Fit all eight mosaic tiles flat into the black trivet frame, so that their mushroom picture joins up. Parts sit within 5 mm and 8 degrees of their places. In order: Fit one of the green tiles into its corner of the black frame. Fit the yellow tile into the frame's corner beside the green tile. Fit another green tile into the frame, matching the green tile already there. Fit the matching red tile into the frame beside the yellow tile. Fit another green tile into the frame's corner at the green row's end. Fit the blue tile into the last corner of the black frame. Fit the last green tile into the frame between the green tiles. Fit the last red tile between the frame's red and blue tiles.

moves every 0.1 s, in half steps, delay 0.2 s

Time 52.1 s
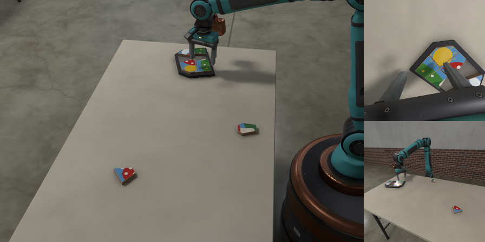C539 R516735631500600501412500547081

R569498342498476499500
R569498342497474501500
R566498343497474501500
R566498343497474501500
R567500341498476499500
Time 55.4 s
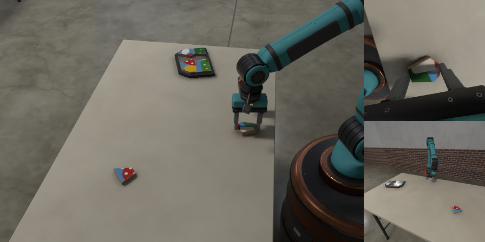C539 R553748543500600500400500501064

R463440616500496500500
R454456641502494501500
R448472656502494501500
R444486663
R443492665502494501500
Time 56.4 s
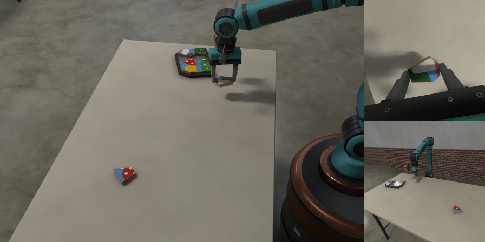C539 R534735599500600499400500494064

R444500667502494501500
R445504666502494501500
R445508661502494501500
R450516648
R455524630502496501500
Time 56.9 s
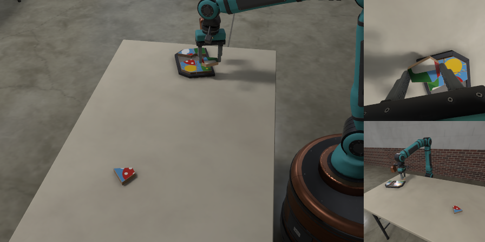C539 R522735634500600499401500490064

R467530600
R476532571502496501500
R486524538
hold
hold
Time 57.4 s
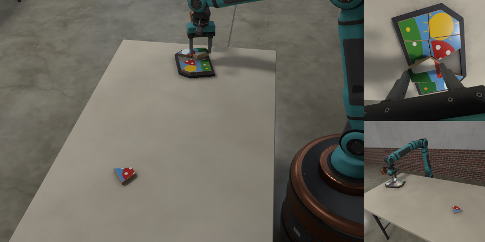C539 R514741657500600499401500487064

hold
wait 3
R500496496
hold
hold
hold
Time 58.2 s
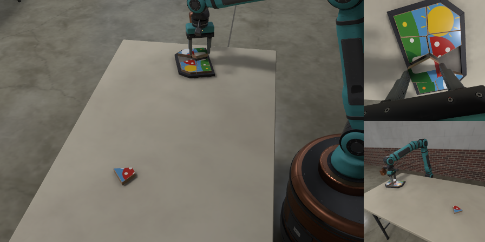C539 R514742658500600500401500487064

hold
R501500498
R500504500
R500508500
R500510500
R501510498
R499510497
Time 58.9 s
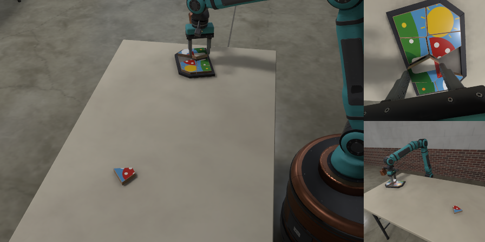C539 R514743658500600500401500487064

R499510497
R498510499
R501510498
R504510500
hold
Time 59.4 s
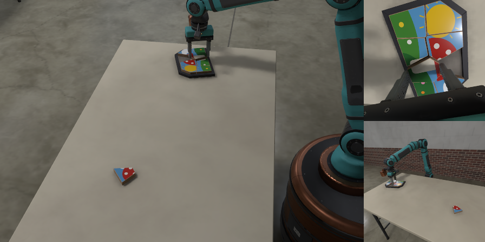C539 R513746658500600500401500487064

R504502500
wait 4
R503498499
hold
hold
R503498499500500500510
R503498499500500500509
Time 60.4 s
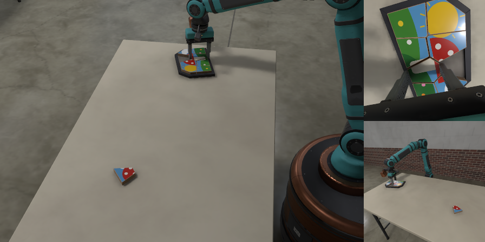C539 R514748658500600500401500486064

hold
hold
R501492498
R501482498
R498468487500500500495
R490452468500498500500
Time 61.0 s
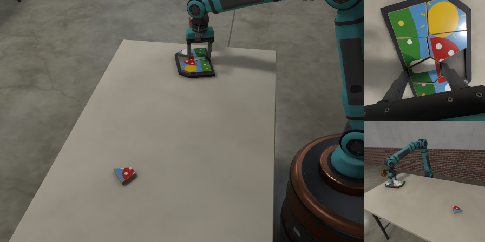C539 R514748658500600500401500486073

R480444435500496500500
R467446401500494500500
R458456371500492500500
R451472351500490500500
R446484342500490500500
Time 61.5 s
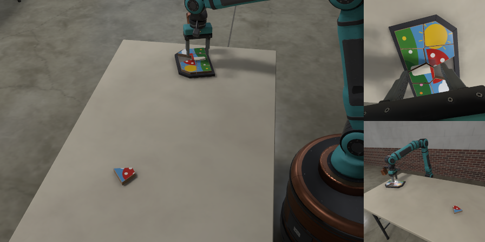C539 R511739650500600500401500485068

R447492337500490500500
R447496337500490500500
R448498336499488502500
R445498336497488501500
R445498336497490501500
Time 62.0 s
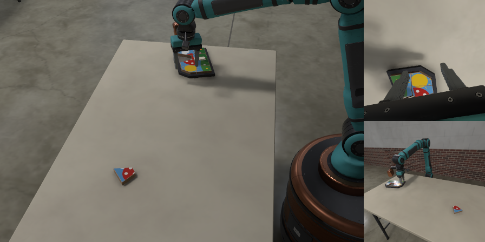C539 R499735617500600501403501478068

R447498337497490501500
R447498337499490502500
R447498337499490502500
R444500338498490499500
R446498339498490499500
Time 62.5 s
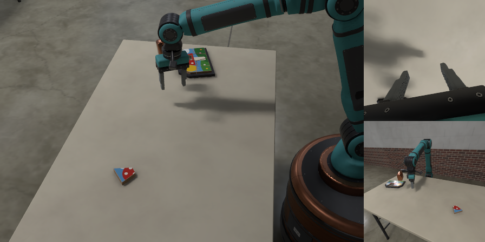C539 R487735583500600501405500470068

R446498339498490499500
R447498337499490502500
R445498336499490502500
R447500337497490501500
R446498339497488501500
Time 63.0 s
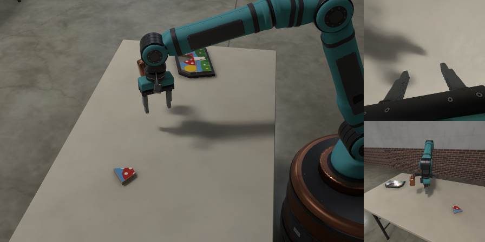C539 R475735549500600501407501463068

R446500339497490501500
R446504339497490501500
R448512347499490502500
R456520363500490500500
R464528390
